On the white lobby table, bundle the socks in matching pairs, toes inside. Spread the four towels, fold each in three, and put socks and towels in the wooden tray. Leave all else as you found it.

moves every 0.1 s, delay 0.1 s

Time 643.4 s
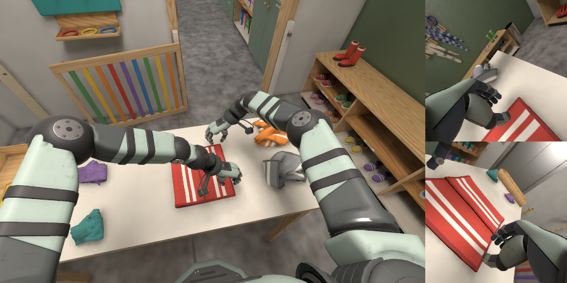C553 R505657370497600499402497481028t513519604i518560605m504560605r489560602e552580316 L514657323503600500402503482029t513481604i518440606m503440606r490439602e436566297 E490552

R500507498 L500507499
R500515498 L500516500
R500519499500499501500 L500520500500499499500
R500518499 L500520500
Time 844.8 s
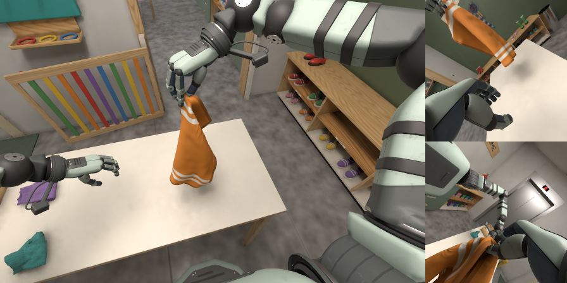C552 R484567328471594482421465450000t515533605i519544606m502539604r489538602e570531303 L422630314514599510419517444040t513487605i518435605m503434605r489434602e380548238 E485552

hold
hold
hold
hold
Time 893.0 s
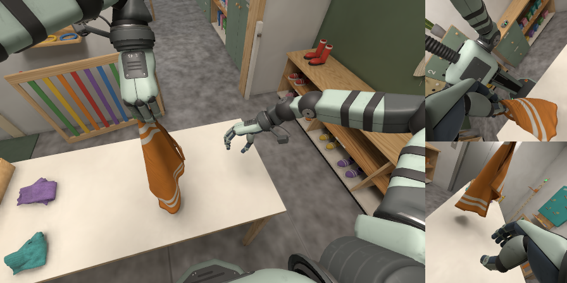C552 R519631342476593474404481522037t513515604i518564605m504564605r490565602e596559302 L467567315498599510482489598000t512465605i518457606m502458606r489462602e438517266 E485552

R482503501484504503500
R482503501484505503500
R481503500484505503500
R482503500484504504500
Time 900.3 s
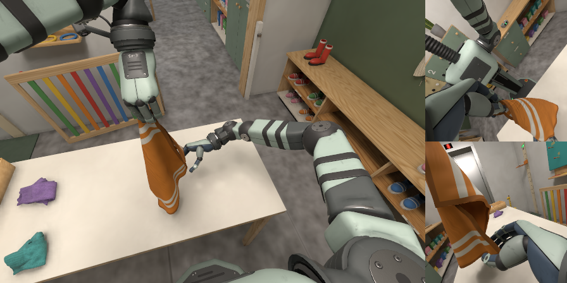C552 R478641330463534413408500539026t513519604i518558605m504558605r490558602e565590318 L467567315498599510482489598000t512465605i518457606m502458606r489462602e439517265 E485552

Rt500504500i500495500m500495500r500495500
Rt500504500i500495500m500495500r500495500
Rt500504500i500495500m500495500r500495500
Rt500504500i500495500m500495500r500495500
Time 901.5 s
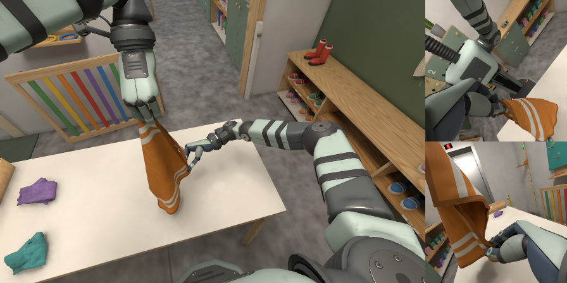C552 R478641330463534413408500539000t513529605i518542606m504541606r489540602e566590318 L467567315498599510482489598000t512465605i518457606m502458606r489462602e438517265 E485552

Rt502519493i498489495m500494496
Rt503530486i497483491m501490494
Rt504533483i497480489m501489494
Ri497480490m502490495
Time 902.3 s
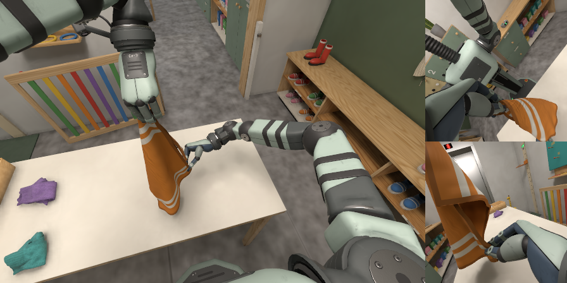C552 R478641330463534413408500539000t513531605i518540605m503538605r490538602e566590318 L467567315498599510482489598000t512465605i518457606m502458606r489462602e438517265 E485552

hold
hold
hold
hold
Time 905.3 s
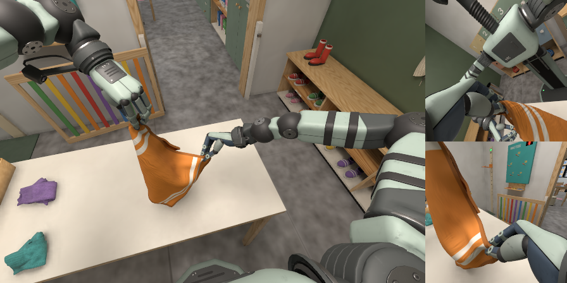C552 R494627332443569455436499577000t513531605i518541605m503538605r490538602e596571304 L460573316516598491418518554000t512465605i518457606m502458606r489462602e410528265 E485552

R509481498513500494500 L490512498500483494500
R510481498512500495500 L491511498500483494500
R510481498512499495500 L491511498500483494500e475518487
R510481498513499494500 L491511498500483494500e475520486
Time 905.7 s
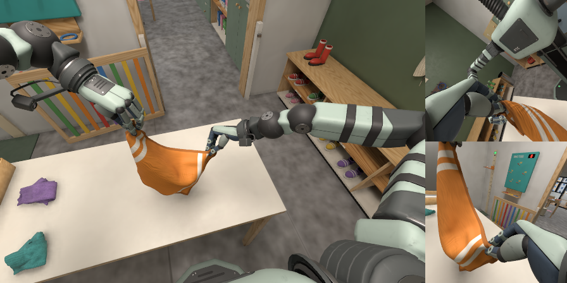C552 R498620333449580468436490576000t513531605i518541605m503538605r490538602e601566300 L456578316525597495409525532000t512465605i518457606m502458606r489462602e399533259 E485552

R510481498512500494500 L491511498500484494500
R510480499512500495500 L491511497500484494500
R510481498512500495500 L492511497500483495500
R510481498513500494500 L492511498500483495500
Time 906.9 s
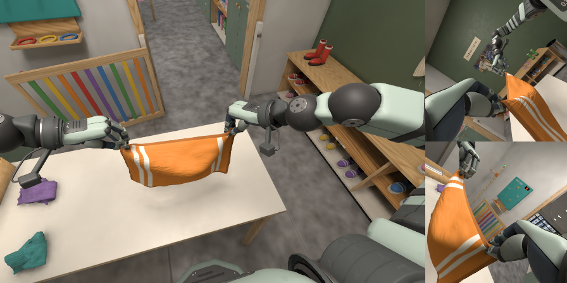C552 R512597334471594516430468564000t513531605i518541605m503538605r490538602e609557288 L446593316543588521420548465000t512465605i518457606m502458606r489462602e377555234 E485552

R503496499503500499500
hold
L501500500500500500500
hold
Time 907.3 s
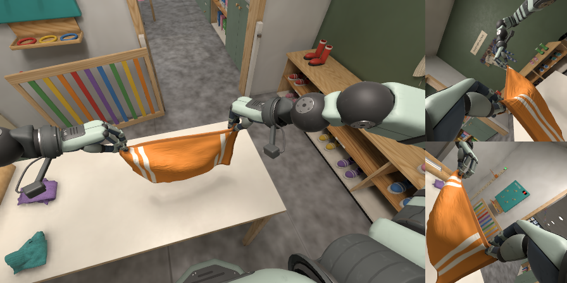C552 R513594334474594523429465561000t513531605i518541605m503538605r490538602e609557287 L445595316543587525424550457000t512465605i518457606m502458606r489462602e375558231 E485552

hold
L501499498
R500499498
hold
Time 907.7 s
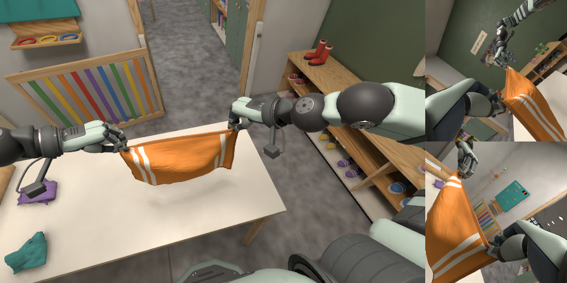C552 R513594334474594523429465561000t513531605i518541605m503538605r490538602e609557287 L445595316543587525424550457000t512465605i518457606m502458606r489462602e375558231 E485552

hold
hold
hold
hold
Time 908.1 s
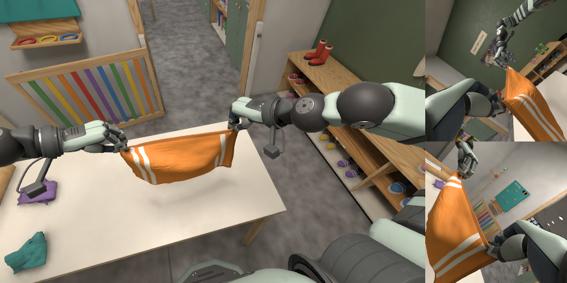C552 R513594334474594523429465561000t513531605i518541605m503538605r490538602e609557287 L445595316543587525424550457000t512465605i518457606m502458606r489462602e375558231 E485552

hold
hold
hold
hold
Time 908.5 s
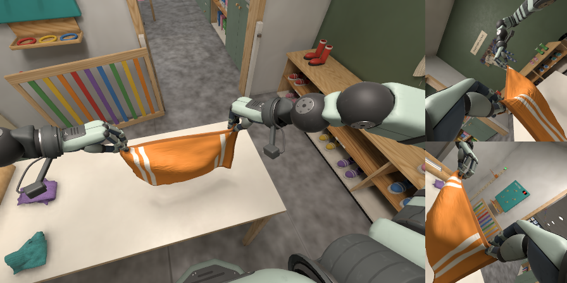C552 R513594334474594523429465561000t513531605i518541605m503538605r490538602e609557287 L445595316543587525424550457000t512465605i518457606m502458606r489462602e375558231 E485552

hold
hold
hold
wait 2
R502507491498494497500 L503507491499500502500
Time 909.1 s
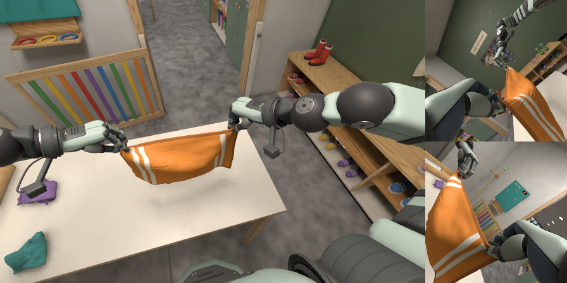C552 R513594334474594523429465561000t513531605i518541605m503538605r490538602e609557287 L445595316543587525424550457000t512465605i518457606m502458606r489462602e375558231 E485552

R504514484497489495500 L505514484498500503500
R506516481497486494500 L506516481498500504500
R506516481497486494500 L506516480498500504500
R505517482497486493500 L505517480498500504500
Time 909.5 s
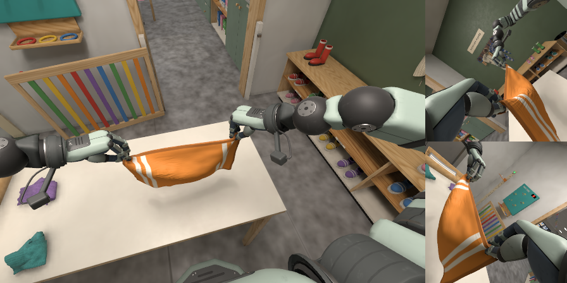C552 R515599329477596516420472552000t513531605i518541605m503538605r490538602e611559286 L447599311540589523423546457000t512465605i519457606m502458606r489462602e375559229 E485552

R504518482496487493500 L505518481497500504500
R504517482496487494500 L505517482497500504500
R504516483497487494500e498505504 L505516482498500504500
R504514487498492496500 L504514487499500504500
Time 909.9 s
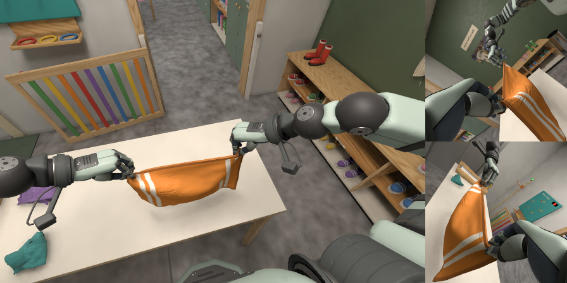C552 R517607321484598507409482536000t513531605i518541605m503538605r490538602e611560285 L449607303535592519420540455000t512465605i519457606m502458606r489462602e374561226 E485552

R502511491499497497500 L502511492499500503500
R501510494 L501510495
R501511495499500498500 L501510495499500501500e499505501
R501511495 L501511495
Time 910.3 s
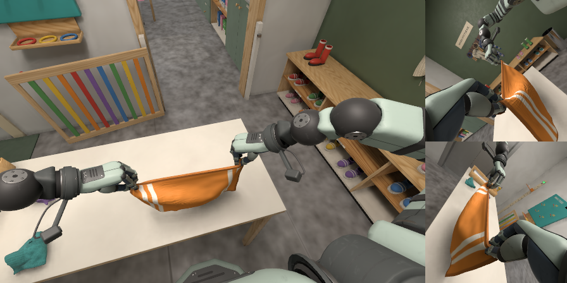C552 R517613317488599504405488530000t513531605i518541605m503538605r490538602e611562287 L449613299531593518418536455000t512465605i519457606m502458606r489462602e373563225 E485552

R501509495500500499500 L502510495499500501500
R501505497
L501501498
hold
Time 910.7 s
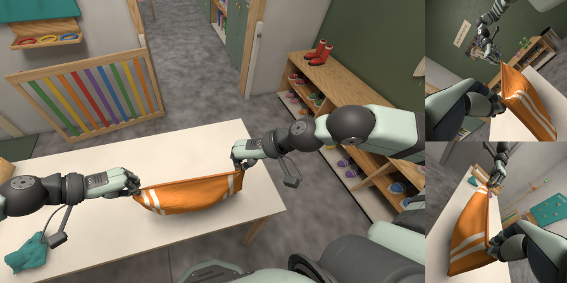C552 R518616315490599503405489530000t513531605i518541605m503538605r490538602e611563287 L450616298530594517418534454000t512465605i519457606m502458606r489462602e373563226 E485552

hold
hold
hold
L500499500
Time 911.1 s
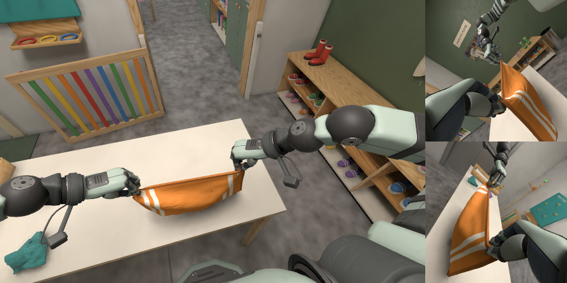C552 R518616316490599503405489530000t513531605i518541605m503538605r490538602e611563287 L450617298530594517418534454000t512465605i519457606m502458606r489462602e373563226 E485552

R501500500
hold
hold
R500499499
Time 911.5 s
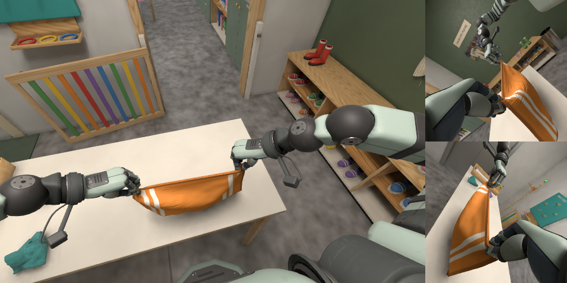C552 R518616316490599503405489530000t513531605i518541605m503538605r490538602e611563287 L450616298530594517418534454000t512465605i519457606m502458606r489462602e373563226 E485552

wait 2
R500504500500502500500 L499504501500499501500
R499509502500504500500 L499509503
R499511504500505500500 L499511503499500501500
R499512505500505500500 L499512504499500501500
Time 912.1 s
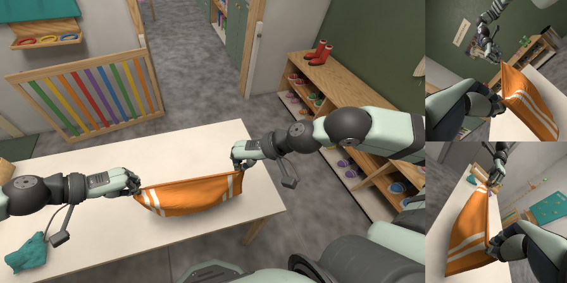C552 R518618316490599504406489533000t513531605i518541605m503538605r490538602e611563287 L450618299529594517418534454000t512465605i519457606m502458606r489462602e374563227 E485552

R498513508500506499500 L498513509499500502500
R496514513500506499500 L497515514499500503500
R496516516499507499500 L496515516499500503500
R495516516499507499500 L496516516499500503500
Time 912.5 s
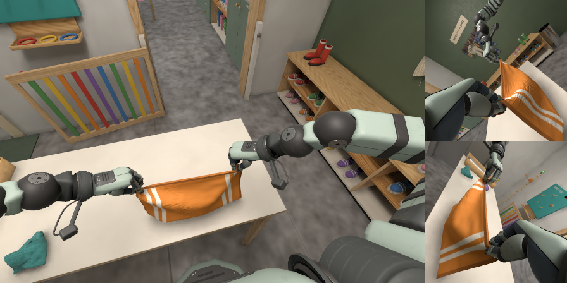C552 R517624321491600504409490540000t513531605i518541605m503538605r490538602e608563291 L449624303527595515417530453000t512465605i519457606m502458606r489462602e374562233 E485552

R495516515500507498500 L496516516498500503500
R496515515500507498500 L496515516498500503500
R496516516499507498500 L496515516499499503500
R495516517498506498500 L496516517499498503500
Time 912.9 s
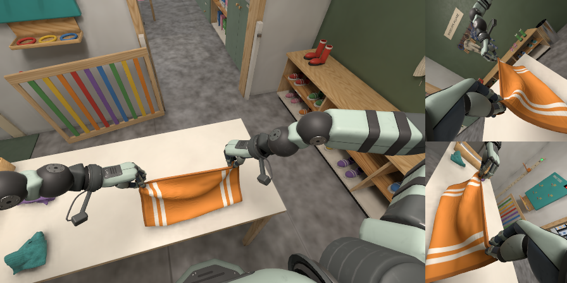C552 R515631327494600504414493550000t513531605i518541605m503538605r490538602e603563297 L447631310523597512416526453000t512465605i519457606m502458606r489462602e377561242 E485552

R495517517498506498500 L496516517499498502500
R495517517498506498500 L496517517499498502500
R495516517498506497500 L496517517499498503500
R495516518498506497500 L496517518499499503500
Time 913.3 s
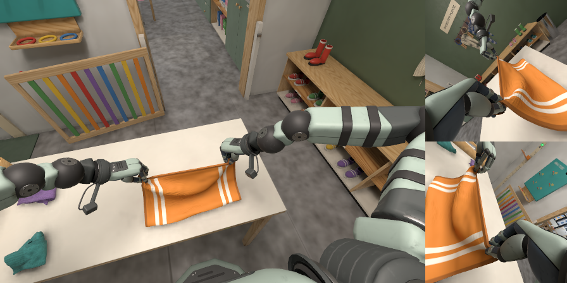C552 R513639336498600500419498559000t513532605i518541605m503538605r490538602e595563305 L445640318518598511416521450000t512464605i519457606m502458606r489462602e381562252 E485552

R495517518498506497500 L496516518498499502500e508509519
R495517517498506498500 L496516518498498502500
R494517517498506498500e481508513 L496517517499498503500
R495517517498505497500e481508512 L496517517499498503500
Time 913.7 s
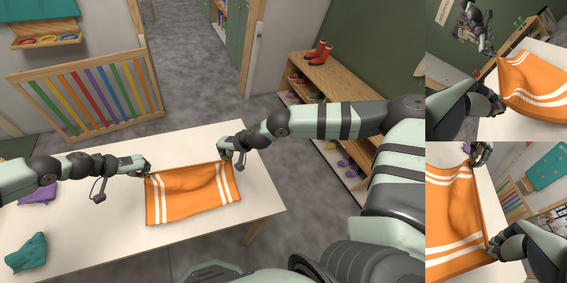C552 R511646343502600497424503565000t513532605i518541605m503538605r490538602e589564309 L443646325515598509416518448000t512464605i519457606m502458606r489462602e384565258 E485552

R495517518498505497500e480510512 L496516517499498503500
R495516518498506498500e480509511 L496515518499499503500
R495516517498506498500 L496516517499499503500
R495517517498506497500 L496517517499498502500
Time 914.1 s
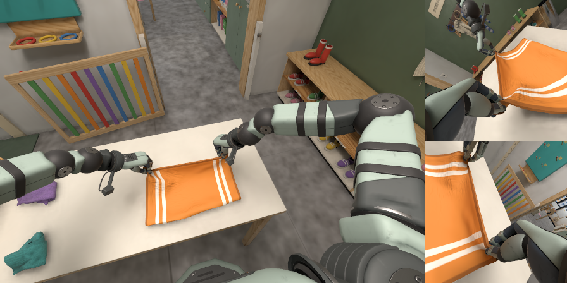C552 R509653351505600494429508570000t513532605i518541605m503538605r490538602e581568314 L441654333511599507417513446000t512464605i519457606m502458606r489462602e388569266 E485552

R495517517498506497500 L495517518498498502500
R495516517498506497500 L495516517498498503500
R496514516498505498500 L497514515499499503500
R496512513498504498500 L497511513499500502500
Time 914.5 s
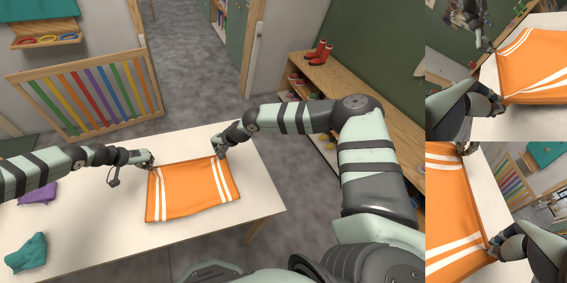C552 R507661358508599490436513576000t512532605i518541605m503538605r490538602e572571318 L439661340507600505418509444000t512464605i519457606m502458606r489462602e394573272 E485552

R497509512498504498500 L497510511499500502500
R497509511498504498500 L497509511499500502500
R497510512498504498500 L498510511499500502500
R497509511498504498500 L498509512499500502500
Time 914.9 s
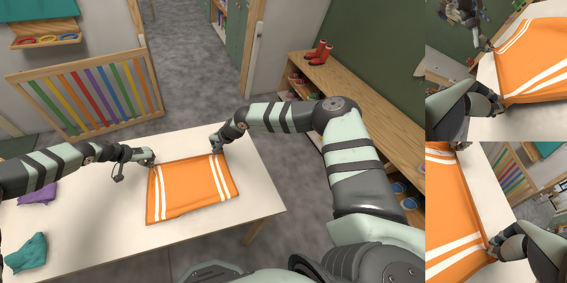C552 R506665364511598486441518579000t512532605i518541605m503538605r490538602e564574320 L438666346505600503418505444000t512464605i519457606m502458606r489462602e399577277 E485552

R498506506 L498505507
hold
R501499499 L500499498
hold
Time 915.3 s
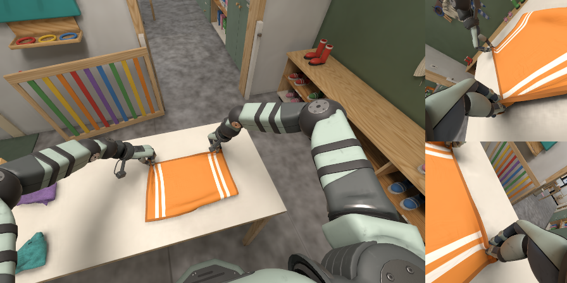C553 R505668367512598483445521581000t512532605i518541605m503538605r490538602e559576320 L437669349503600502417503444000t512464605i519457606m502458606r489462602e403579279 E485552

hold
hold
hold
B503500500
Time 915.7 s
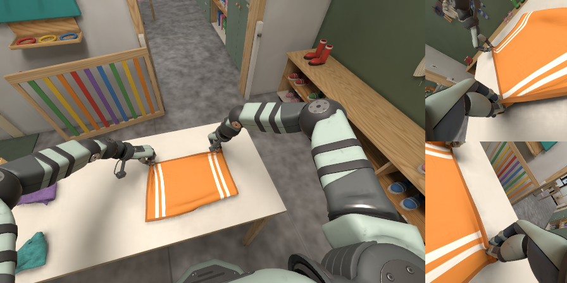C552 R505668367512598483445520581000t512532605i518541605m503538605r490538602e559576320 L437669349503600502417504444000t512464605i519457606m502458606r489462602e403579280 E485552

B512500500
B521500500
L500501502 B525500500
R499502502 B519500500
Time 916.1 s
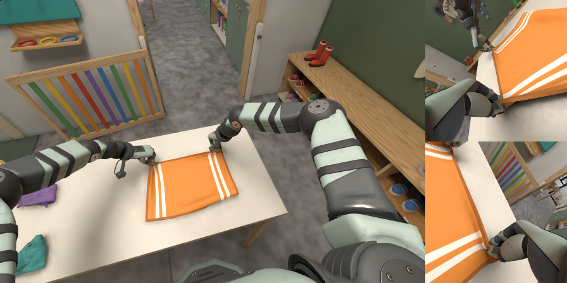C552 R504668368512598484445520581000t512532605i518541605m503538605r490538602e559577322 L436668350503600502417504444000t512464605i519457606m502458606r489462602e402580282 E485552

B509500500
hold
hold
hold
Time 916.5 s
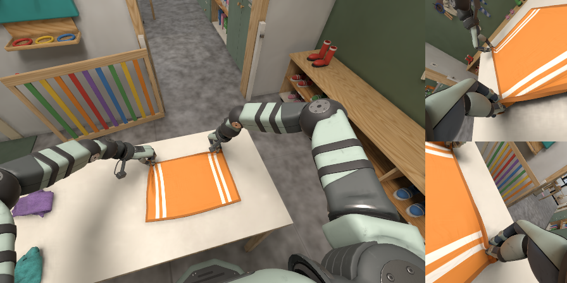C553 R505669366512598483445521581000t512532605i518541605m503538605r490538602e560576318 L437669348503600502417503444000t512464605i519457606m502458606r489462602e403579278 E485552

hold
hold
hold
hold
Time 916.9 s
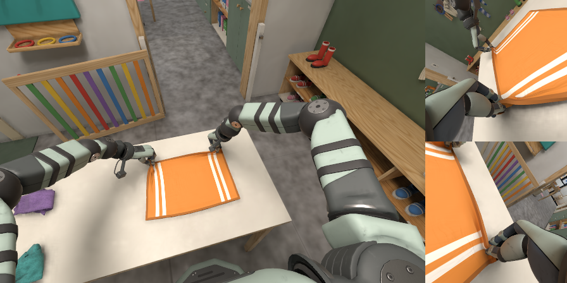C553 R505669367512598483445520581000t512532605i518541605m503538605r490538602e559576320 L437669349503600502417503444000t512464605i519457606m502458606r489462602e403579279 E485552

hold
hold
hold
hold
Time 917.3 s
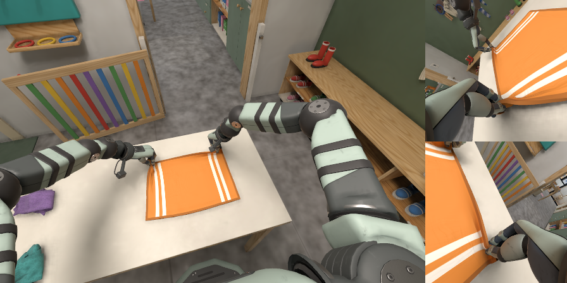C552 R505668367512598484445520581000t512532605i518541605m503538605r490538602e559576321 L437669349503600502417504444000t512464605i519457606m502458606r489462602e403579280 E485552

hold
hold
hold
Rt503525488i498487493m501497497r499504501 Lt503475488i498515493m502505496r499496501
Rt501506496i499504500m499512501r499514501 Lt501496497i499498499m501491500r499486502
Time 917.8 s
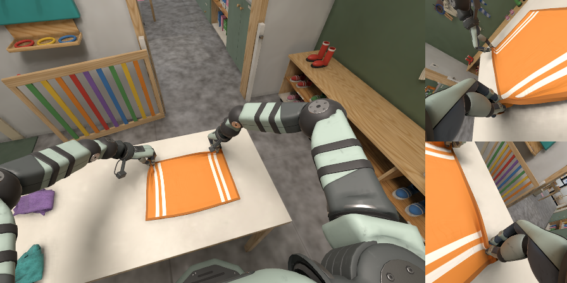C552 R505668367512598483445520581000t512532605i518541605m503538605r490538602e559576320 L437669349503600502417504444000t512464605i519457606m502458606r489462602e403579280 E485552

R501499500t500486500i500518501m500522501r499522502 Lt500518500i500484500m500484500r499478501
Rt501479500i500521500m501525500r500519500 Lt501522500i500481500m500481500r499478499
Rt501477500i500518499r501512499 Lt502526499i500483498m501484499r501485499
Rt500489500i500512499m501509499r501506498 Lt501513499i500484498m501487499r501492499
